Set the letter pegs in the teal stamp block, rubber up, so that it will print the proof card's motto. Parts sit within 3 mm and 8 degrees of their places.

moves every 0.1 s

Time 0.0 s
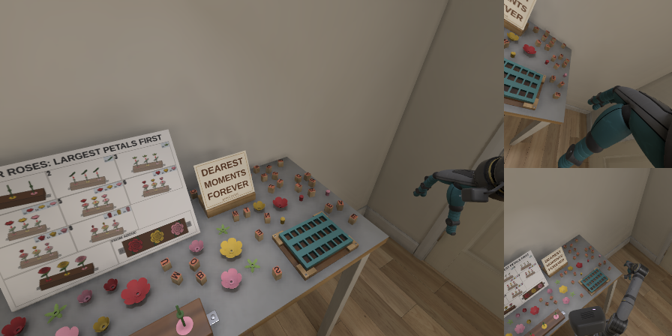C536 R588583329500600500502500600081t513490603i518589604m503590605e541553244 E501536

R500500501
R500498501
R500495501e500495500
R501489501e500489500
R501483501e500482500
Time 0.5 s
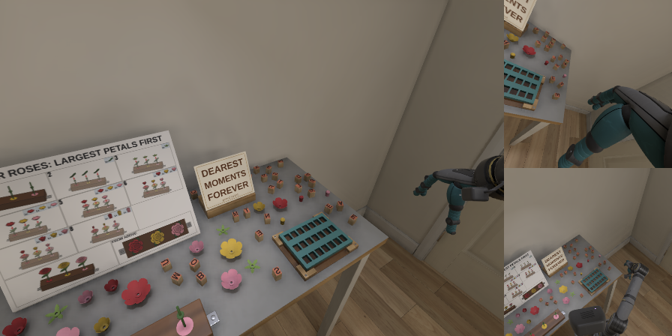C536 R588583330500600500502500600081t513490603i518589604m503590605e542553244 E501536

R501478500e500478500
R500473500e500476501
R500471501e500475501
R500471501e500475501
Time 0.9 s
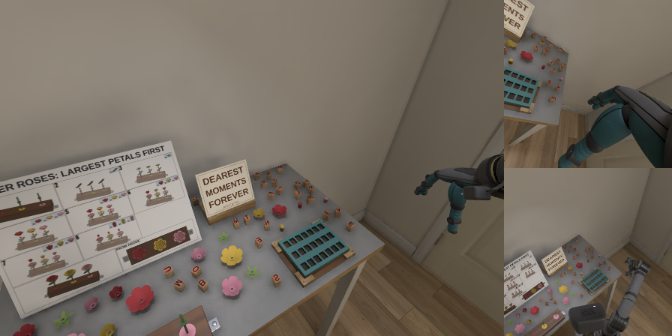C536 R588582329500600500502500600081t513490603i518589604m503590605e541553245 E501536

R500473501e500475501
R500474500e500475500
R500475501e500475500
R500476501e500475500
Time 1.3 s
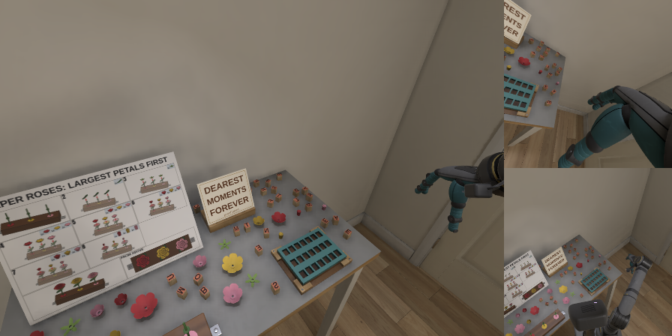C536 R587581329500600500502500600081t513490603i518589604m503590605e541553245 E501536

R501476501e500475500
R501476501e500475500
R501475501e500475500
R500476501e500475500
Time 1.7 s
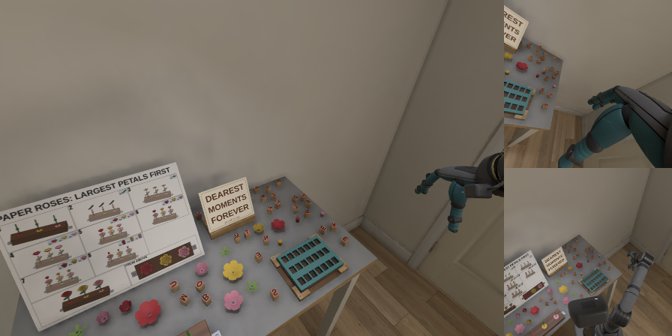C536 R588582330500600500502500600081t513490603i518589604m503590605e542553245 E501536

R500475501e500475500
R500475500e500475500
R500475500e500475500
R500475501e500475500
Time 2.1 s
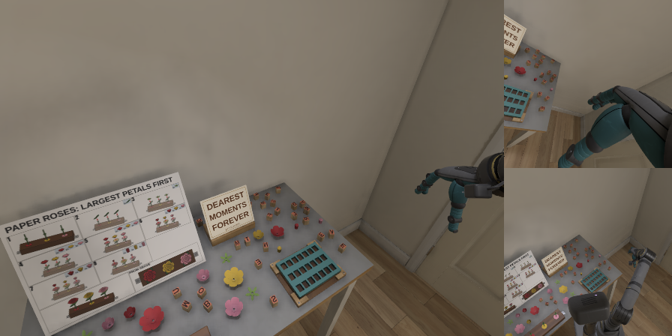C536 R588582329500600500502500600081t513490603i518589604m503590605e541553245 E501536

R500475501e501475500
R501475501e501475500
R501475501e500475500
R501475501e500475500
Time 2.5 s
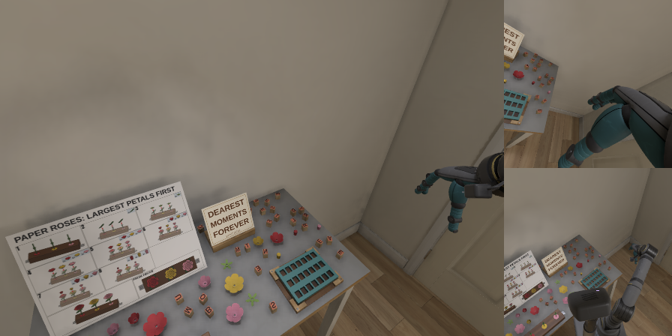C536 R588582329500600500502500600081t513490603i518589604m503590605e542553245 E501536

R500477501e500475500
R500480501e500475499
R500485501e500479498
R500491501e500486499
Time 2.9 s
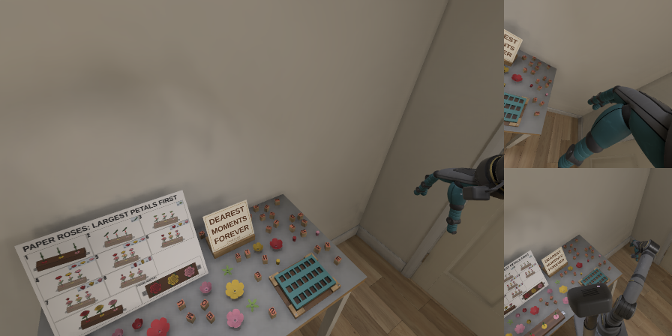C536 R588583330500600500502500600081t513490603i518589604m503590605e542553244 E501536

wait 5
Ri501500500m501500500
Ri502500500
Rm502500500
hold
